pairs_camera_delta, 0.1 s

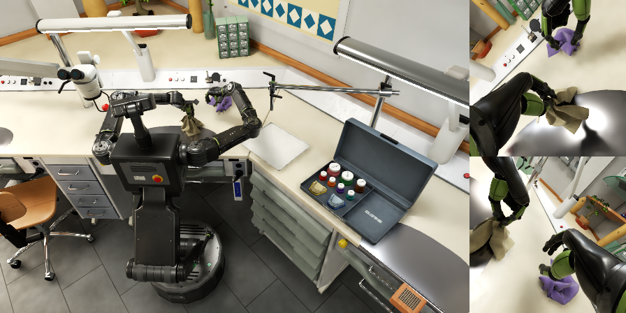R -139 -322 1889, -23 53 82, -80 -58 15, 28, tips 15 25 124, 24 68 125, 6 68 125, -10 40 66, -21 39 60. L -264 -237 1851, 6 70 71, -15 71 -69, 0, tips 17 -45 123, 29 -53 126, 7 -51 124, -10 -43 56, -22 -42 51. Base. Camera 1235, -6 -70 -71

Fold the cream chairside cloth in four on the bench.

R: position x=+0 y=+0 z=+0 grip=+1 thumb thumb_x=+0 thumb_y=+0 thumb_z=+0 index index_x=+0 index_y=+0 index_z=+0 middle middle_x=+0 middle_y=+0 middle_z=+0 little little_x=+0 little_y=+0 little_z=+0 | L: position x=+0 y=+8 z=+9 thumb thumb_x=+3 thumb_y=-30 thumb_z=-16 index index_x=-10 index_y=+17 index_z=-8 middle middle_x=-2 middle_y=+14 middle_z=-8 ring ring_x=+0 ring_y=+0 ring_z=+0 little little_x=+1 little_y=+0 little_z=+1 | base forward=+0 left=+0 turn_left=+0.0
